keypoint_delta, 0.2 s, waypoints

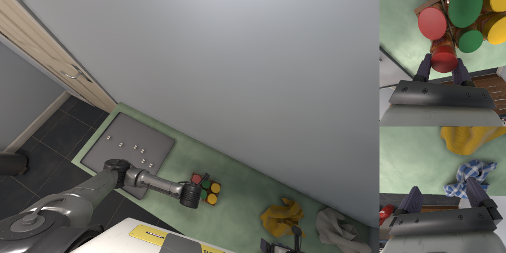R 358 715 -266, 0 100 0, 97 0 -26, 94. L 4 757 -54, 0 100 0, 56 0 -83, 46. Base. Head 15 69. Camera 883, 0 93 36, 100 0 0

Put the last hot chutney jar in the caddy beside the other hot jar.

R500500500 L500505500495500508505500492 B500500500 E500500
